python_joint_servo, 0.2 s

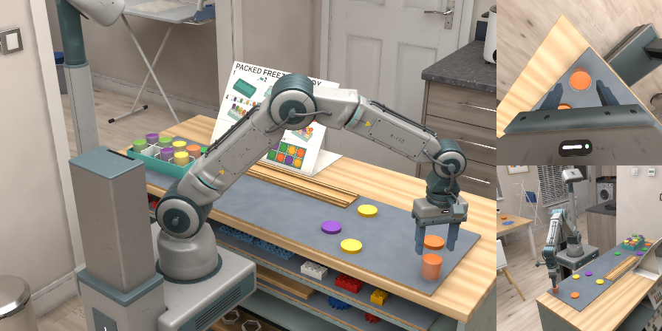R joints 64 37 9 81 -6 63 -103, 363 -498 90, -1 0 -100, -76 65 1, 65. Torso joints 490. Base. Camera -840 -948 910, 69 57 -44, 63 -78 -2
arm.servo_j([1.124, 0.643, 0.157, 1.417, -0.111, 1.097, -1.806])
arm.gripper.move(0.065)
torso.move(0.490)
base.move(0.000, 0.000, 0.000)

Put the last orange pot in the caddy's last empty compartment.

arm.servo_j([1.124, 0.660, 0.154, 1.450, -0.114, 1.048, -1.803])
